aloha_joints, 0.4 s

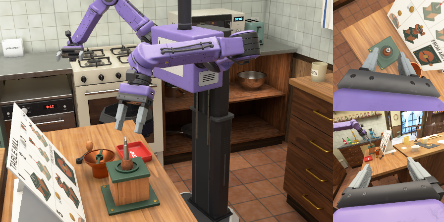R joints 152 27 -38 105 113 -118 74, 466 -368 242, 48 88 -7, 88 -48 2, 94. L joints 144 65 37 93 60 79 35, 594 488 218, 46 30 -84, 55 -83 0, 52. Torso joints 765. Base. Camera 1027 1376 650, -50 -79 -36, -84 54 -2
[2.508, 1.133, 0.648, 1.625, 1.042, 1.386, 0.610, 0.56, 2.645, 0.471, -0.670, 1.839, 1.974, -2.061, 1.289, 1.00, 0.765, 0.000, 0.000, 0.000]

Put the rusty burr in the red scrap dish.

[2.310, 1.118, 0.656, 1.567, 1.041, 1.184, 0.733, 0.56, 2.646, 0.472, -0.671, 1.840, 1.973, -2.062, 1.289, 1.00, 0.766, 0.000, 0.000, 0.000]
